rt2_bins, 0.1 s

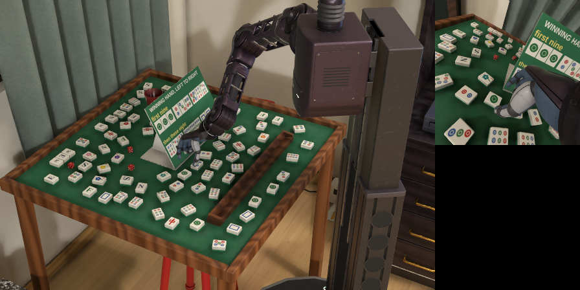R 396 -243 66, 19 18 -97, 71 -71 0, 32, tips 12 9 104, 12 70 105, 5 36 63, -8 34 55, -18 33 50. Base. Camera 476 1558 1367, -8 -82 -57, -100 10 0

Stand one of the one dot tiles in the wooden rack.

0 128 128 124 128 128 128 161 128 130 128 128 126 128 128 128 128 128 128 128 128 128 128 128 128 128
